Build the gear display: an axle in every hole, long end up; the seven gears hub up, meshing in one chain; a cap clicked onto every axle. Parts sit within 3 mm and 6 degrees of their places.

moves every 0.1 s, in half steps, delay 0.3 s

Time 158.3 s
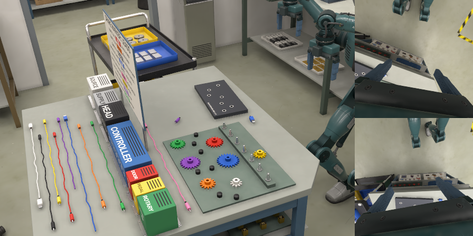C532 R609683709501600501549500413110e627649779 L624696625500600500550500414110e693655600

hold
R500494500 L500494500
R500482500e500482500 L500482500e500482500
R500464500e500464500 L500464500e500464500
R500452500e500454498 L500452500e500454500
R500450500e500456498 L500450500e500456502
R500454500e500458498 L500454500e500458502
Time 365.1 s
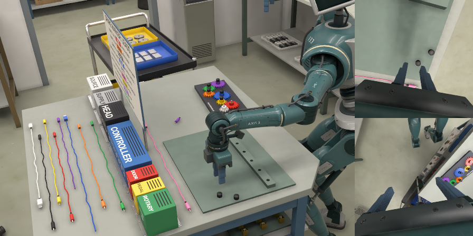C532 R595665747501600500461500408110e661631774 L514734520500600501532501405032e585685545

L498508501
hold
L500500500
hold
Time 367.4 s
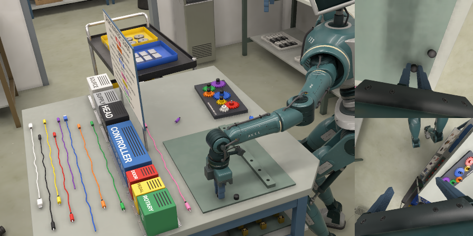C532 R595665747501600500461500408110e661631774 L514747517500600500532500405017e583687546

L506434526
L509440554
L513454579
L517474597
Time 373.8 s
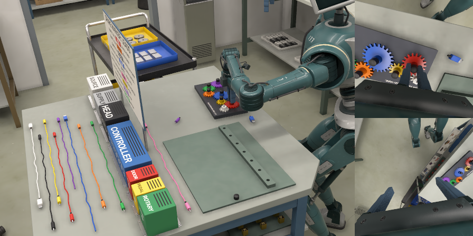C532 R595665747501600500461500408110e661630775 L538739659500600500532500405017e549694586

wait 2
L500482500500500500505
L499464494
L498460473
L497466446
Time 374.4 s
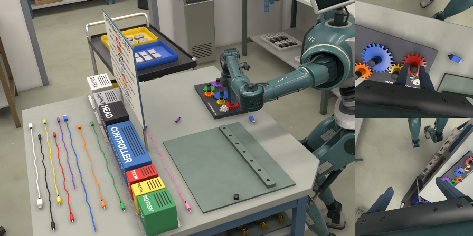C532 R595665747501600500461500408110e661631775 L538740659500600500532500405027e549694586

L493478420
L491490403
L492498397
L493500395
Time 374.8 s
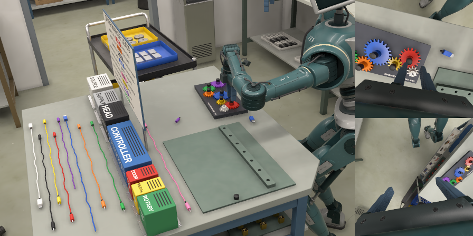C532 R595665748501600500461500408110e661631775 L538732653500600500532500405032e551691581

L491500393
L491500393
L491500393
L491500393
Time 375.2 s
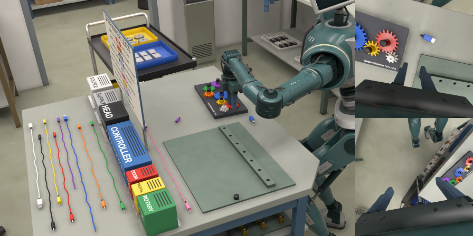C532 R595665747501600500461500408110e661631775 L536731631500600500532500405032e563689563

L491500393
L489500392
L491500395
L491500393
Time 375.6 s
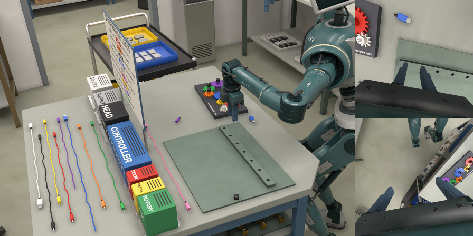C532 R595665747501600500461500408110e661631775 L535731608500600500532500405032e579686549

L491500393e553492478
L491500393e545498484
L489500392
L491502393
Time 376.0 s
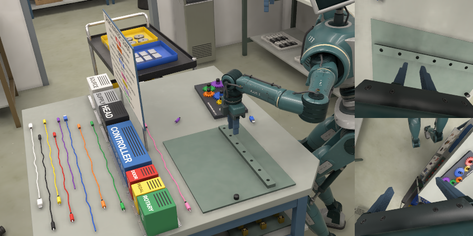C532 R595665747501600500461500408110e661631775 L533730585500600500532500405032e593682541

L491500393
L489500392
L489500392
L491500393498500501500
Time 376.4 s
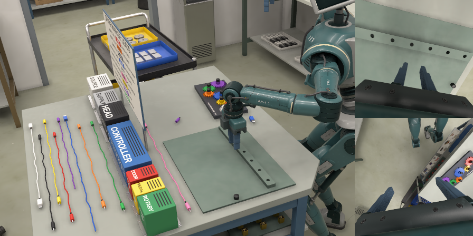C532 R595665747501600500461500408110e661631775 L531731564501600500532500405032e602681539

L491502393
L491504395
L490514407
L492524424
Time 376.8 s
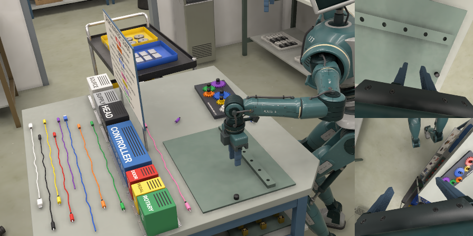C532 R595665747501600500461500408110e661631775 L529730537501600500532500405032e604680538

L494530449
L495532470
L497526487
L499518496
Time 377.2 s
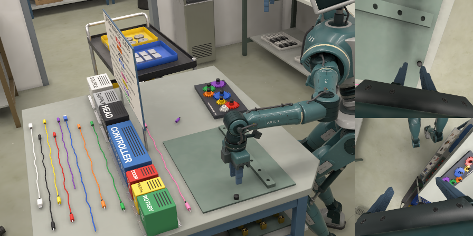C532 R595665747501600500461500408110e661631775 L528733517500600501532500405032e599681540

hold
hold
hold
hold
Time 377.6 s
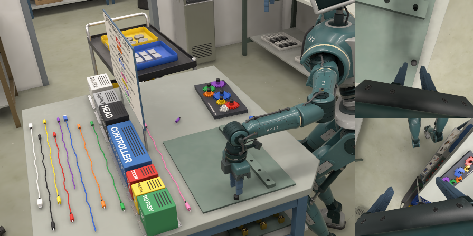C532 R595665747501600500461500408110e661631775 L527739513500600500531500405032e597682540

hold
L500512500
L500524500
L500530500
L500528500
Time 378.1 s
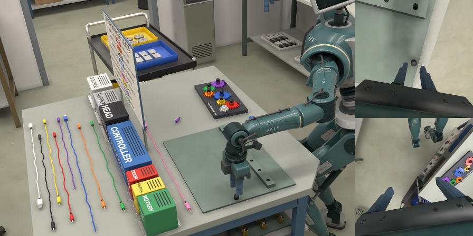C532 R595665747501600500461500408110e661631775 L527739513500600500532500405032e597682540

L500522500
L500514500
hold
hold
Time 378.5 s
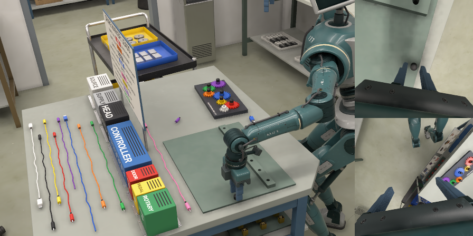C532 R595665747501600500461500408110e661631775 L527745513500600500532500405032e597682540

L500500500500500500468
hold
hold
hold
hold
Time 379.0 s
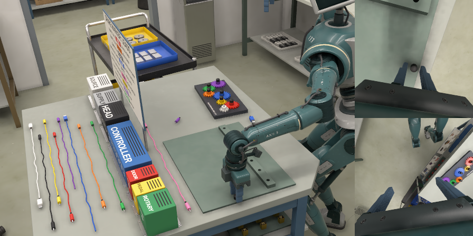C532 R595665747501600500461500408110e661631775 L527746513500600500532500405032e596682540

hold
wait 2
L500482500
L501462502
L501444513
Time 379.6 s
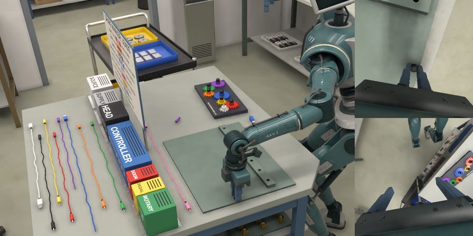C532 R595665747501600500461500408110e661631775 L527746513500600500532500405017e596682540

L500438525
L500442549e516504494
L500454574e517500496
L502472593e516496496
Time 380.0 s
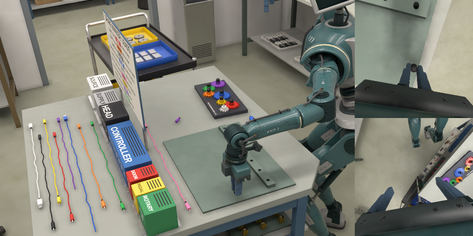C532 R595665747501600500461500408110e661631775 L528739514500600500532500405017e598681540

L504490602e513498497
L503496604e502502499
L501500605
L500502607
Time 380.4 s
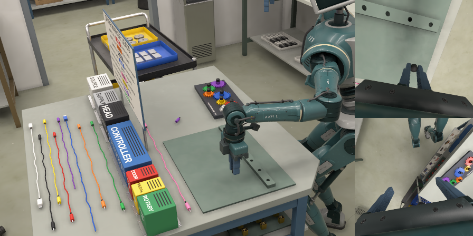C532 R595666747501600500461500408110e661631775 L528729529500600499532499405017e601681539

L502502608
L503500606
L501500605
L501500605
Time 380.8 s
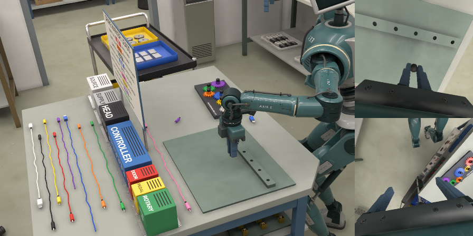C532 R595665747501600500461500408110e661631775 L528729551500600499532499405017e601681539

L503500606
L503500604
L501500603
L501500603
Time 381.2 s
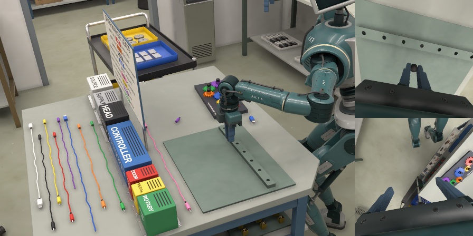C532 R595665747501600500461500408110e661631775 L528729574500600499532499405017e594682541

L501500603
L503500604e434510542
L503500606e435506548
L501500603
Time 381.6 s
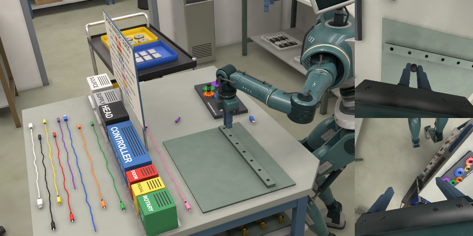C532 R595665747501600500461500408110e661631775 L528729597500600499532499405017e582685547

L501500603
L501500603
L502500601502500500500
L502504593
